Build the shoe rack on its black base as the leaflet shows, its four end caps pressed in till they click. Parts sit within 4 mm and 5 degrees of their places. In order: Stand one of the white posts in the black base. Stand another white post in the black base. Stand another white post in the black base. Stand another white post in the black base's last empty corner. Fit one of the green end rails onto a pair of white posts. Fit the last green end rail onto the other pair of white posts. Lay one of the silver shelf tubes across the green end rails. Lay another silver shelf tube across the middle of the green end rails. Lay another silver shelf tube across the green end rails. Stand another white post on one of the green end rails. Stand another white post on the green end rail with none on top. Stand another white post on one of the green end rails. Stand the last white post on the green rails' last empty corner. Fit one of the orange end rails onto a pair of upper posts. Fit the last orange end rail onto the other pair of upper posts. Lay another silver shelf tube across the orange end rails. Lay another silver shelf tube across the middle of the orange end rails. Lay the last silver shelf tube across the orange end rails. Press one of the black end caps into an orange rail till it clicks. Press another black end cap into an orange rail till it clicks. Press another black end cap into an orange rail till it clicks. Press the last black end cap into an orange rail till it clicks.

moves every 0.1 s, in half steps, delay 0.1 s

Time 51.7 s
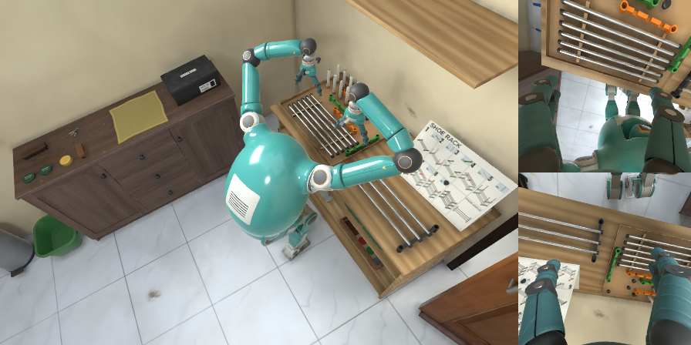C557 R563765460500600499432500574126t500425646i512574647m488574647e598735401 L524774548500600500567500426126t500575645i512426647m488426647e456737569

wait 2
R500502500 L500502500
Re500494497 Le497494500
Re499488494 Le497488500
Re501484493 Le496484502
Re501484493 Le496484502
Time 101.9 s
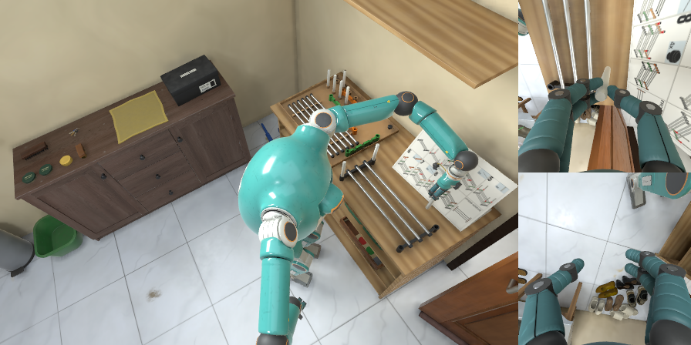C557 R485869294499600500568501574059t500461645i512537646m488537646e474746259 L643801395492600497590509542004t500511645i512490646m488490646e609729462

L528518414501496498500
L520516436
L512510458
L507504480
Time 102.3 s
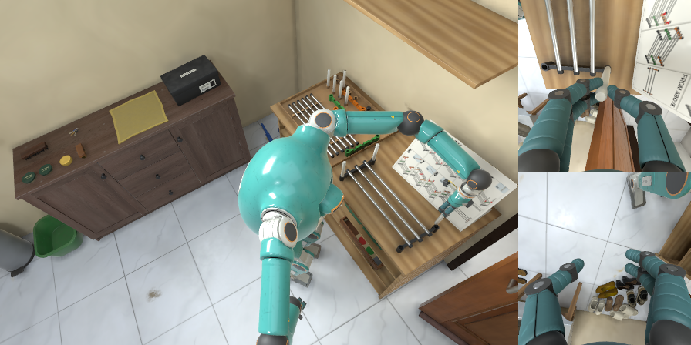C557 R485869294499600500568501574059t500461645i512537646m488537646e474746259 L648804379492600498589509544004t500511645i512490646m488490646e610734441

hold
hold
hold
hold
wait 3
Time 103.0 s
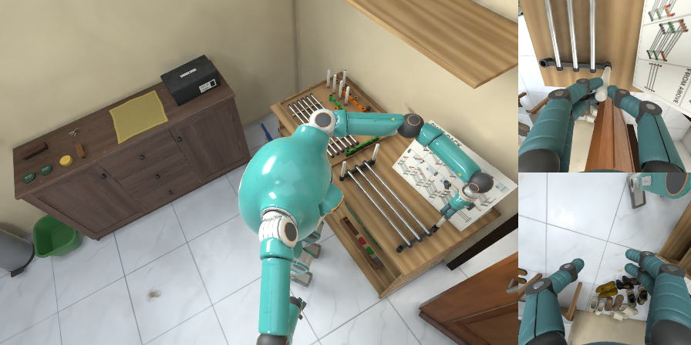C557 R485869294499600500568501574059t500461645i512537646m488537646e474746259 L649804377492600497589508544004t500511645i512490646m488490646e609734438

hold
L500504500
L498508499
L497510497
L498510499
L498508499
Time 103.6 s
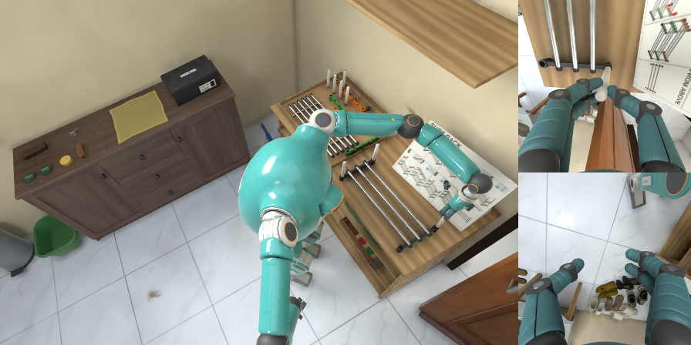C557 R485869294499600500568501574059t500461645i512537646m488537646e474746259 L649806377492600497589508544004t500511645i512490646m488490646e609735438

L500506500
L500508500
L500510500
L500512500
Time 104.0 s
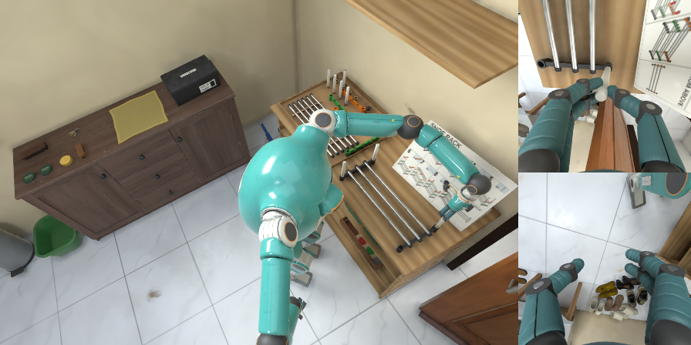C557 R485869294499600500568501574059t500461645i512537646m488537646e474746259 L648807377492600497589508544004t500511645i512490646m488490646e609736438

L500512500
L500512500
L500510500
L500512500
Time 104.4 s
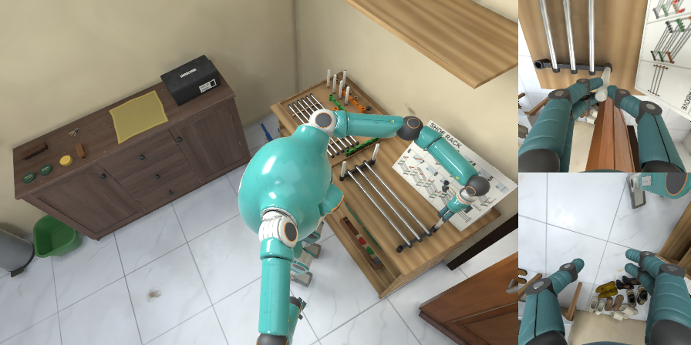C557 R485869294499600500568501574059t500461645i512537646m488537646e474746259 L648810377492600497589508544004t500511645i512490646m488490646e609737438

L498512499
hold
L500500500
hold
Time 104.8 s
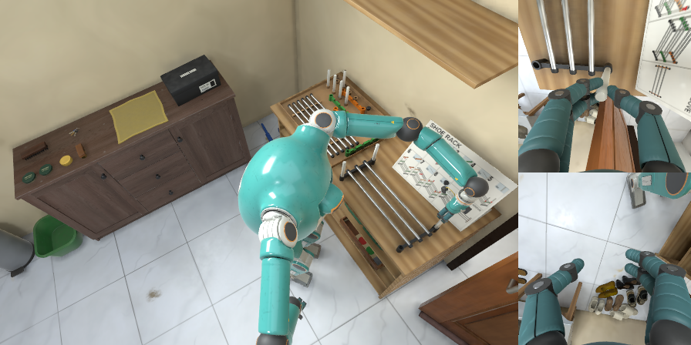C557 R485869294499600500568501574059t500461645i512537646m488537646e474746259 L648811377492600497589508544004t500511645i512490646m488490646e609738437

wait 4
Lt500490496i500510496m500509497
Lt500497499i500503499m500503499
Lt500501500i500499500m500499500
Lt500502500i500498500m500498500
Lt500503500i500497500m500496500
Lt500504500i500495500m500495500
Lt500507500i500492500m500492500
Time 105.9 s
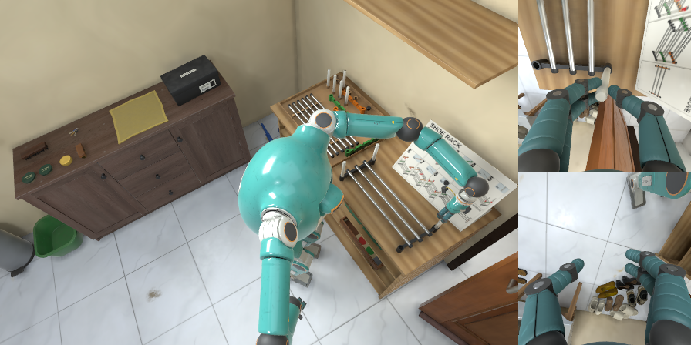C557 R485869294499600500568501574059t500461645i512537646m488537646e474746259 L648811377492600497589508544010t500514645i512487647m488487646e609738437

Li500494500m500494500
Lm500497500
Li500499500
L500496500t500504500i500496500m500496500
